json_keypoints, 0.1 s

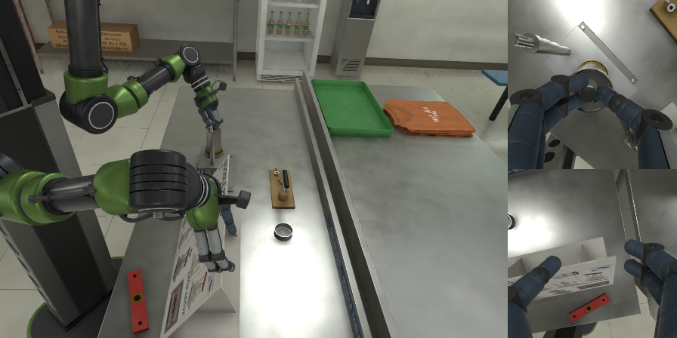R 578 71 342, 30 18 -94, 50 -87 0, 67, tips 0 -43 145, 12 41 147, -12 42 147. L 146 514 222, 2 24 -97, 98 -22 -3, 8, tips 0 12 145, 12 -13 146, -12 -13 146. Base. Camera 833 -235 853, -43 64 -63, 80 59 5
{"right": {"points": [541.9, 49.0, 453.8, 556.5, 108.4, 341.7, 600.2, 33.0, 341.3], "thumb": [0.0, -42.6, 145.4], "index": [11.5, 41.5, 147.0], "middle": [-11.5, 41.7, 146.9]}, "left": {"points": [143.4, 484.9, 338.3, 159.5, 511.3, 221.6, 132.4, 517.3, 222.5], "thumb": [0.0, 11.7, 144.8], "index": [11.5, -12.8, 145.6], "middle": [-11.5, -13.4, 145.6]}, "base": [0.0, 0.0, 0.000]}

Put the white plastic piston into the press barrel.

{"right": {"points": [542.0, 49.3, 453.8, 556.4, 108.9, 341.7, 600.4, 32.9, 341.4], "thumb": [0.0, -42.8, 145.4], "index": [11.5, 42.2, 147.0], "middle": [-11.5, 42.0, 146.9]}, "left": {"points": [143.4, 485.1, 338.2, 155.7, 512.3, 221.5, 136.2, 516.7, 222.2], "thumb": [0.0, 10.7, 144.8], "index": [11.5, -11.8, 145.6], "middle": [-11.5, -12.5, 145.6]}}
